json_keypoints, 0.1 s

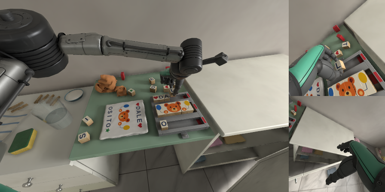R 353 -408 312, 0 0 -100, 100 0 0, 96, tips 15 -12 123, 21 106 124, 4 106 125, -13 107 122, -28 104 102. L 575 9 68, 0 0 -100, -93 -37 0, 14, tips 15 -26 124, 15 -66 125, 7 -45 62, -10 -42 56, -22 -42 51. Base. Head 15 28. Camera 211 23 378, 69 22 -69, 24 -97 -7
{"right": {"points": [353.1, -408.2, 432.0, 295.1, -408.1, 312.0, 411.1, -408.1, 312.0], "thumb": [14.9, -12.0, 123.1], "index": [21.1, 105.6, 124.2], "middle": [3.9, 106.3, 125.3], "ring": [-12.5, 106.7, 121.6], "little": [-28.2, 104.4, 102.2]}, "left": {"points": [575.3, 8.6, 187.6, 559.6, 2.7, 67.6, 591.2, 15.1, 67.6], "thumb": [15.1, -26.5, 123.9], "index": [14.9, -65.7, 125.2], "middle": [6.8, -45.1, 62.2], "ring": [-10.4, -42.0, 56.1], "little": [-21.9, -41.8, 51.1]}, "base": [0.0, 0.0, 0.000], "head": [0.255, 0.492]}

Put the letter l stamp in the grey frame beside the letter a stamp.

{"right": {"points": [353.2, -408.2, 431.9, 295.1, -408.1, 311.9, 411.1, -408.1, 311.8]}, "left": {"points": [575.2, 7.8, 174.2, 566.2, 5.2, 54.1, 585.2, 12.6, 54.3], "thumb": [16.3, -41.0, 120.0], "index": [16.6, -51.8, 121.3], "middle": [6.8, -45.2, 62.2], "ring": [-10.6, -42.2, 56.0], "little": [-21.2, -41.0, 51.1]}, "base": [0.0, -0.1, 0.000]}
